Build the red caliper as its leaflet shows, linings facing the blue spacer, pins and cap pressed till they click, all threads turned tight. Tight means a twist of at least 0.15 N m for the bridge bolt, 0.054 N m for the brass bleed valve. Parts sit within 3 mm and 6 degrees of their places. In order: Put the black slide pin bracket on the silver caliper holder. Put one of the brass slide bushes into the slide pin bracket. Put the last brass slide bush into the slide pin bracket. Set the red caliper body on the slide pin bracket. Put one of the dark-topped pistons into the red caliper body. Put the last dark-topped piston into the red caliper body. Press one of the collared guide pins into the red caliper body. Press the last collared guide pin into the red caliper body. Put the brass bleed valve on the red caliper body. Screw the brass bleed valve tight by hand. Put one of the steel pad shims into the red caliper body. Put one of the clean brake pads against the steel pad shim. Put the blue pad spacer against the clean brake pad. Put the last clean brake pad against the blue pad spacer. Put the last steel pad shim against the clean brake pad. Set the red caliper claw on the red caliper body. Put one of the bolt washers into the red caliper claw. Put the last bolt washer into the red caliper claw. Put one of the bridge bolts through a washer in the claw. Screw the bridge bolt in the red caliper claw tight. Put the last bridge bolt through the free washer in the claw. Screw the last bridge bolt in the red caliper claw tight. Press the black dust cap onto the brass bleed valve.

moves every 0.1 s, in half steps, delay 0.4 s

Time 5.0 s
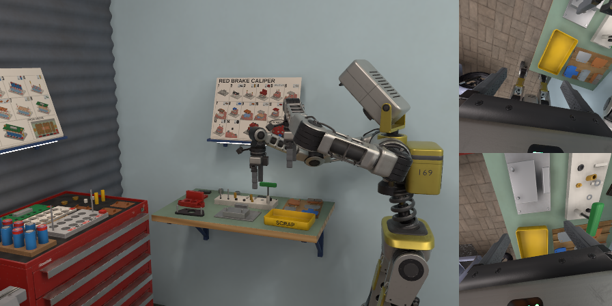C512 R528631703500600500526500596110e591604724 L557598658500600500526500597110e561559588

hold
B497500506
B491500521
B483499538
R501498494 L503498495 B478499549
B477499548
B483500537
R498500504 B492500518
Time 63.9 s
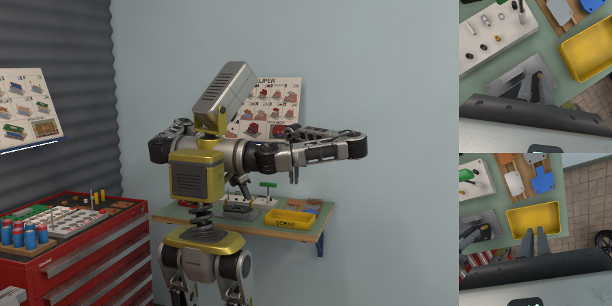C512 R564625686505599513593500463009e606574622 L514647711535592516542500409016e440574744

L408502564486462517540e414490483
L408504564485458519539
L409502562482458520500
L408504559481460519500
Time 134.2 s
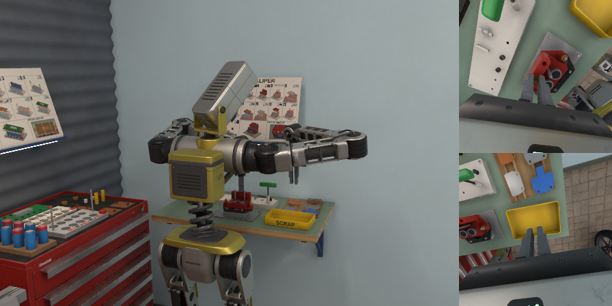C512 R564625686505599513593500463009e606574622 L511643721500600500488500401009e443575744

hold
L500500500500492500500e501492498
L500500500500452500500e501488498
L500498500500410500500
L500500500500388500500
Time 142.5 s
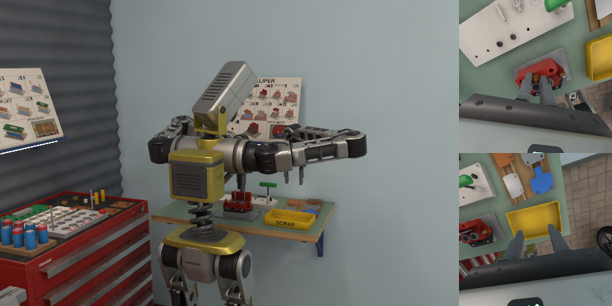C512 R564627689505599510588501453077e606574628 L511639721500600500552500414016e443571743

R500554550489564517500e491516545 L407480516503476495500e396482491
R499550547493564517500 L400480516505470496500e383486484
R497548546496566516500 L397480517505464496500e382496474
R498546545498566517500 L398480520505460496500e380502464
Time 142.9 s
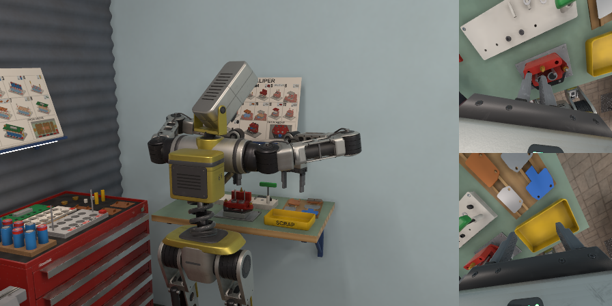C512 R565639701498600499562500422080e604577642 L502634723501600501556500417016e431569744

R498544545499564515500 L398480520506458497500
R499540540500558513500 L396480519506460497500
R497536535501550510500 L398482520505466498500
R498530524503536506500 L406484517504474500500
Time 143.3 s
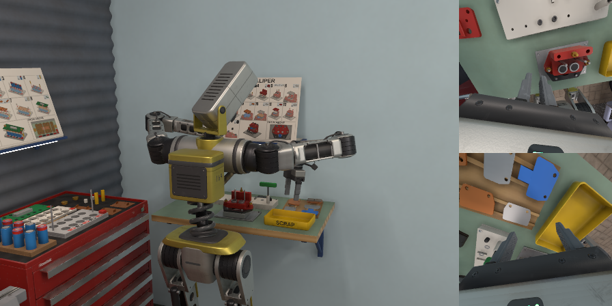C512 R565648709486599497524500403080e603580648 L484630726505600504571500430016e412567741

R500522516503522504500 L419486515504480500500
R502512508501510503500 L440494510502488501500
L459500508502492501500
L482502504
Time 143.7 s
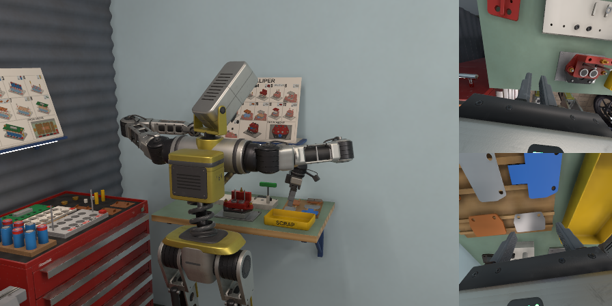C512 R564658719476597505478499402080e602586651 L460626731506599511589499455016e382573726

R500500500 L495500502
hold
hold
R497508501
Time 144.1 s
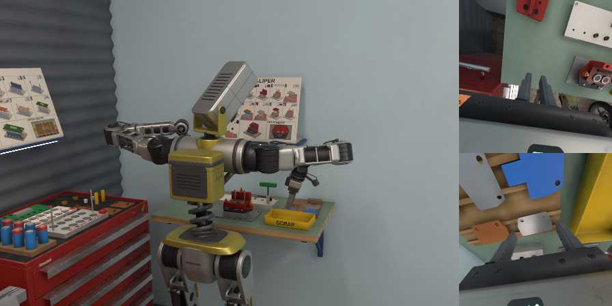C512 R564660720475597507471499404080e602587651 L448625732505599513593500463016e374577718

R495516502
R493520501
R496518500
R498512499
R500506500
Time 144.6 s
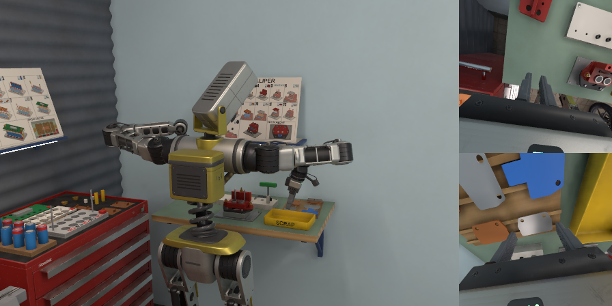C512 R564661720475597507471500404080e602587652 L448625733505599513593500463016e374577718

hold
hold
R500500500501500498460
R500500500501500498460
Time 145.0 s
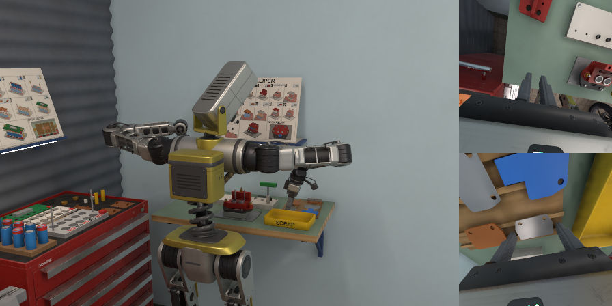C512 R563664720475597507471500404080e602589653 L448625733505599513593500463016e374577718

R500500500500500500490
R500500500500500500490
R500500500500500500490
hold
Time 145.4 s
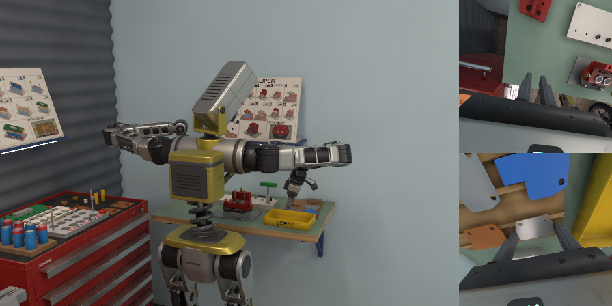C512 R563664720476597507471500404071e602589653 L448625733505599513593500463016e374577718

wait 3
R498484499500498500500
R494468494501494498500
R480454478498480495500
R463448464499464490500e499466502
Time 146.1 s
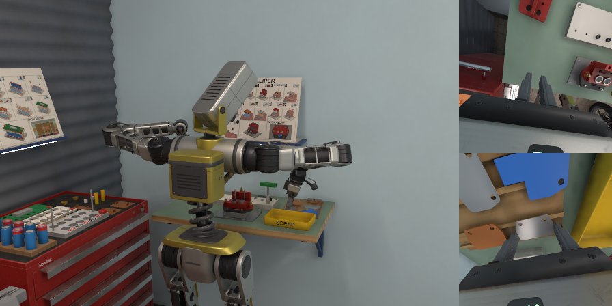C512 R563664720475597507471500404071e602589653 L448625733505599513593500463016e374577718

R443440458500448488500e492458514
R427438458500436488500e489466524
R417442464498430492500e482474538
R410444476499428497500e472470551
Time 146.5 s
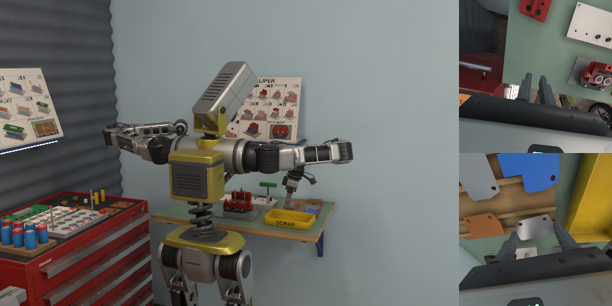C512 R559656716478598504485501401071e602584652 L448625733505599513593500463016e374577718

R405450487497428501500
R402452497497428505500
R396464503494430506500
R396474507493432508500
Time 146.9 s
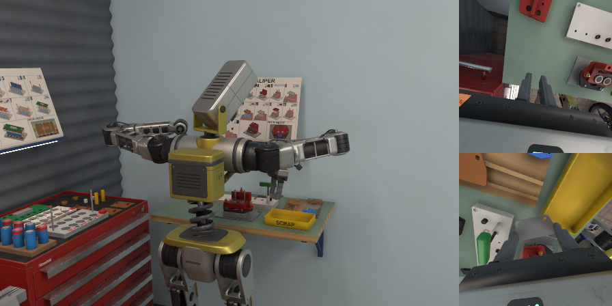C512 R542643709485599495534500406071e598577659 L448625732505599513593500463016e374577718

R402488508492436507500
R417500507493444505500e429504564
R443512505495462504500
R468516505498478504500
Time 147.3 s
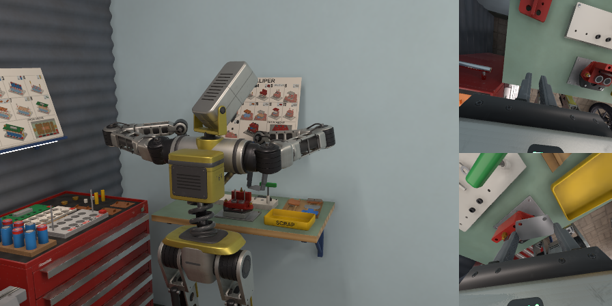C512 R520635709487598484577500436071e586574676 L448625733505599513593500463016e374577718

R487512502
R496506500500498500500
hold
R500500500
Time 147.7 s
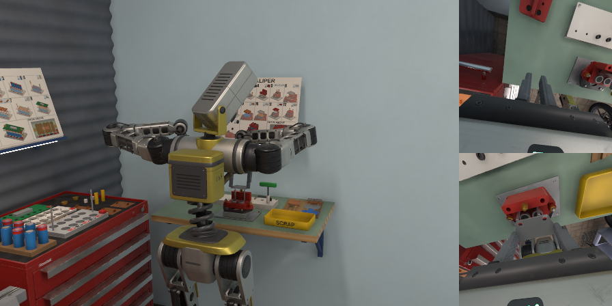C512 R507637710490597476593500462071e574576686 L448625733505599513593500463016e374577718

hold
hold
hold
R499502502500502500500
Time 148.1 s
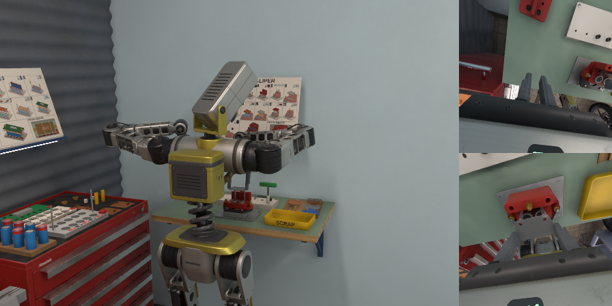C512 R507637711490597476593500463071e573577687 L448625733505599513593500463016e374577718

R499506502499504502500
R499508502497506501500
R501508503
R500508500
R500508500
R500508500
R500508500
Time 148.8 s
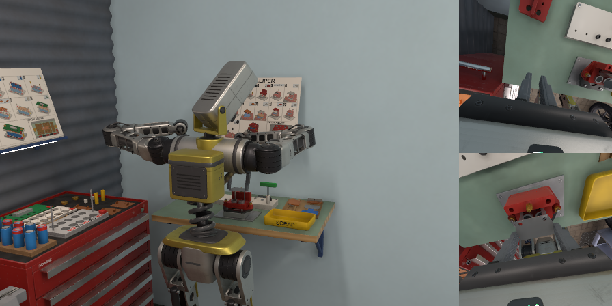C512 R507638711489596475592500461071e573578687 L448625733505599513593500463016e374577718

R500508500
R500510500
R500510500
R500510500500498500500
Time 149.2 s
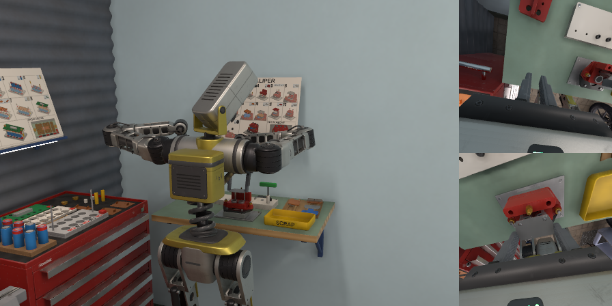C512 R507640711489596475592500460071e573579687 L448625733505599513593500463016e374577718

R500510500
R500512500
R500512500
R500510500
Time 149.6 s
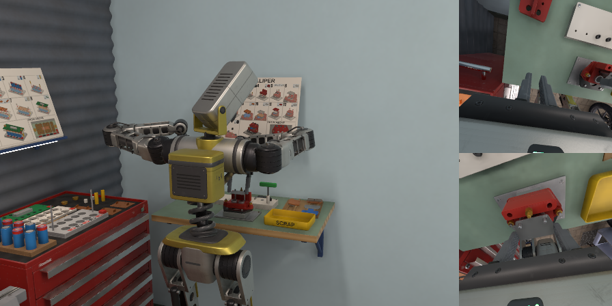C512 R507642711489596475592500460071e573580687 L448625733505599513593500463016e374577718

R501510498
R501512498500498500500
R501512498
R500510500
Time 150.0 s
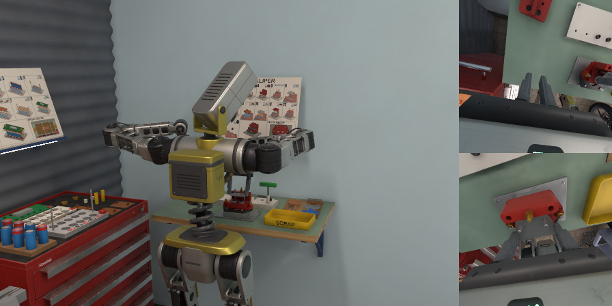C512 R507645711490596475592500461071e573581687 L448625733505599513593500463016e374577718

R500510500
R500512500
R500512500
R500510500500498500500
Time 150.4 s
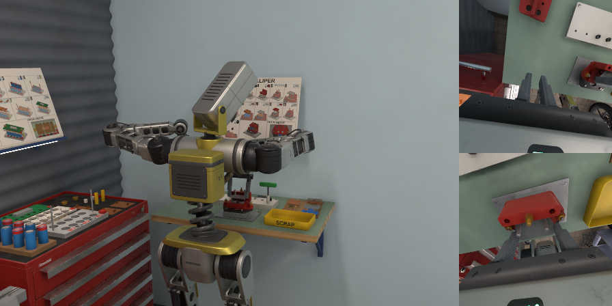C512 R507647711490596475592500462071e573583687 L448625733505599513593500463016e374577718

R500508500
hold
R500500500
hold
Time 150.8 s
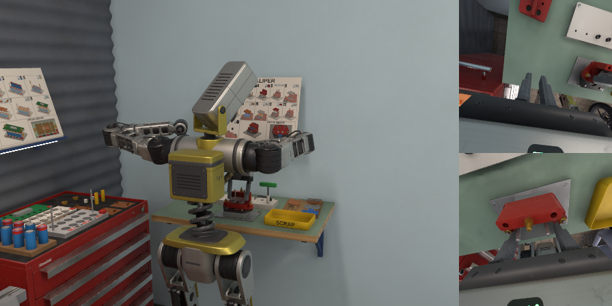C512 R507650711490596475592500462071e573584688 L448625733505599513593500463016e374577718

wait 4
R500500500500500500510
R500500500500500500505
hold
hold
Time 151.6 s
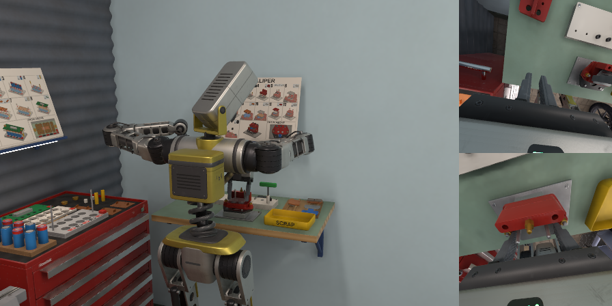C512 R507650711490596475593500463071e573584688 L448625733505599513593500463016e374577718

hold
R502492496502498501500
R506480494504496500500
R523474487512488495500
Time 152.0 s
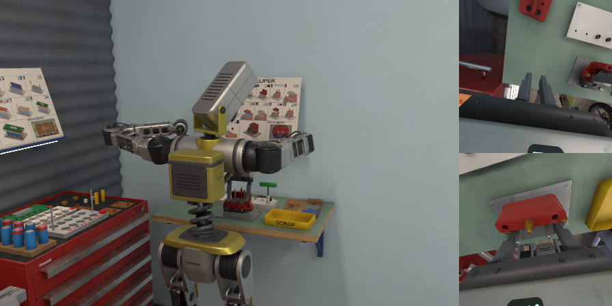C512 R507650711490596475593500463076e573584688 L448625733505599513593500463016e374577718

R545478477523478492500
R574488477530472491500
R597496485532472492504
R609502500528478495500
R611508513525484496500
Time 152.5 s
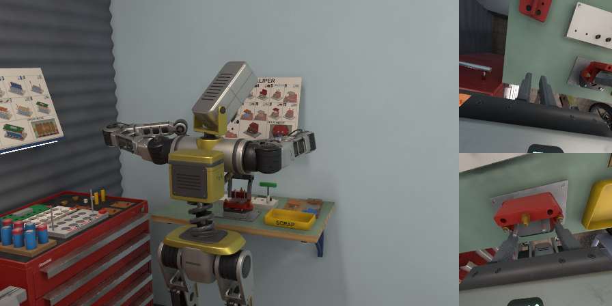C512 R509647709492597479594500467076e575581686 L448625733505599513593500463016e374577718

R610512524521490495500
R606512531517494498500e547506423
R604512539514500499500e533502436
R603514545513502498500
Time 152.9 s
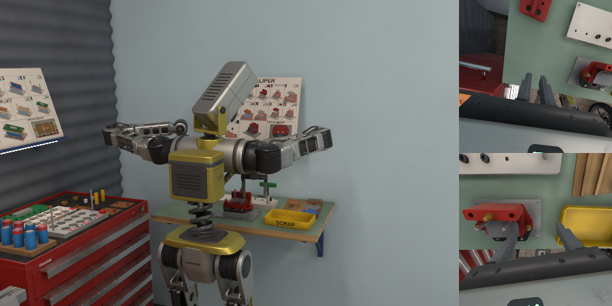C512 R530646707500600502599501486080e593578667 L448625733505599513593500463016e374577718

R602514551511506497500
R598514554510508499500
R595516559507510499500
R594516562507512499500
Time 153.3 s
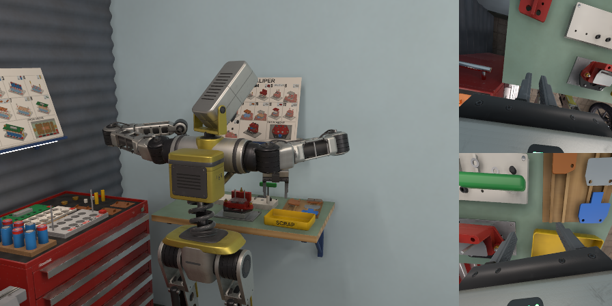C512 R553648714501599515599501490080e601579653 L448625732505599513593500463016e374577718

R589516567506514497500
R584516571506514497500
R575516571505514498500
R566516568504514500500
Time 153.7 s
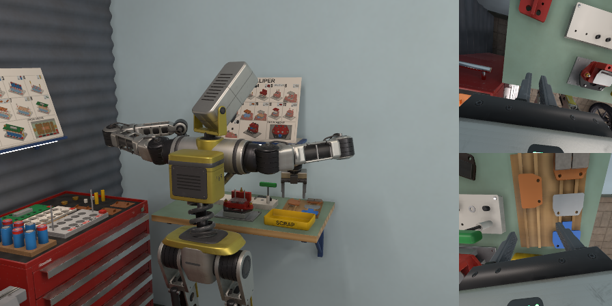C512 R574652726503598521599501484080e602582651 L448625733505599513593500463016e374577718

R546518553503512499500
R528516536503508499500
R512510520503506499500
R504504509
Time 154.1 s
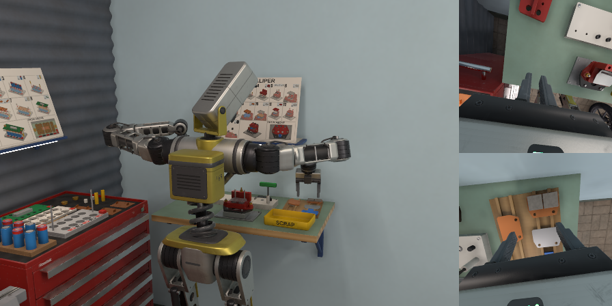C512 R592655740506597524597500474080e599586659 L448625733505599513593500463016e374577718

hold
hold
hold
R500508504
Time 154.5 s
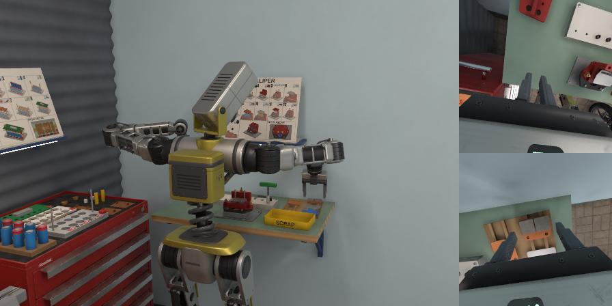C512 R598658746508597525595501469080e597588663 L448625733505599513593500463016e374577718

R501516507500498500500
R501520507
R501518507
R501518507
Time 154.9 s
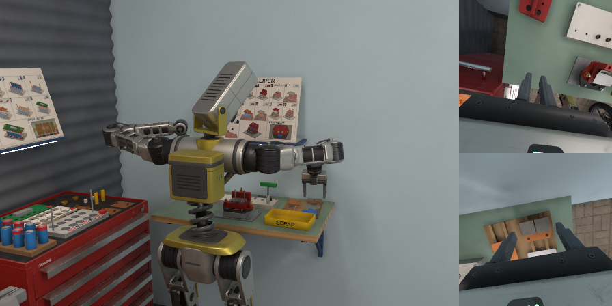C512 R598658747508597525595500469080e597588663 L448625733505599513593500463016e374577718

R502516505
R502510501
hold
R500500500
